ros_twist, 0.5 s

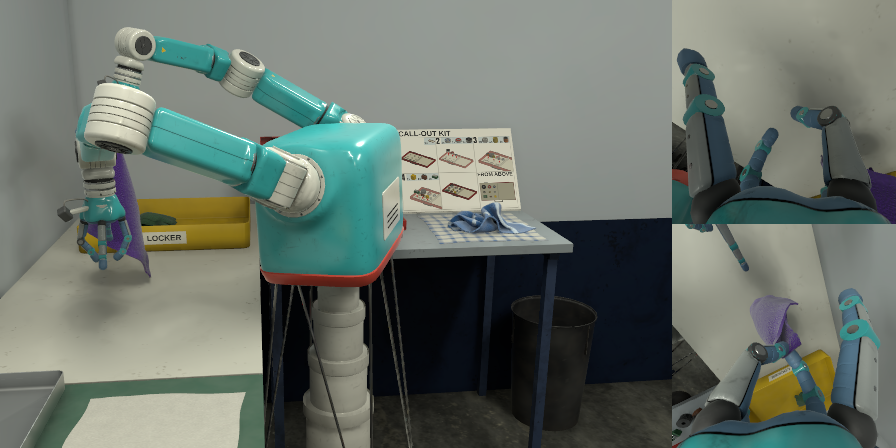R 496 102 356, 21 19 -96, 71 -70 2, 0, tips 0 0 121, 76 0 122, 0 10 121, -76 0 122. L 405 303 149, -1 -1 -100, 87 49 -1, 24, tips 0 19 123, 92 0 112, 0 -19 123, -95 0 109. Base. Camera -384 1455 573, 25 -93 -26, -97 -26 0

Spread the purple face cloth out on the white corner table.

right_twist: {linear: {x: -0.022, y: -0.027, z: -0.064}, angular: {x: -0.02, y: 0.03, z: 0.02}}
right_gripper: {position: 0.000}
right_thumb: {thumb_x: 0.000, thumb_y: 0.000, thumb_z: 0.000}
right_index: {index_x: 0.000, index_y: 0.000, index_z: 0.000}
right_middle: {middle_x: 0.000, middle_y: 0.000, middle_z: 0.000}
right_ring: {ring_x: 0.000, ring_y: 0.000, ring_z: 0.000}
left_twist: {linear: {x: 0.000, y: 0.000, z: 0.000}, angular: {x: 0.00, y: 0.00, z: 0.00}}
left_gripper: {position: 0.024}
left_thumb: {thumb_x: 0.000, thumb_y: 0.000, thumb_z: 0.000}
left_index: {index_x: 0.000, index_y: 0.000, index_z: 0.000}
left_middle: {middle_x: 0.000, middle_y: 0.000, middle_z: 0.000}
left_ring: {ring_x: 0.000, ring_y: 0.000, ring_z: 0.000}
cmd_vel: {linear: {x: 0.000, y: 0.000}, angular: {z: 0.000}}
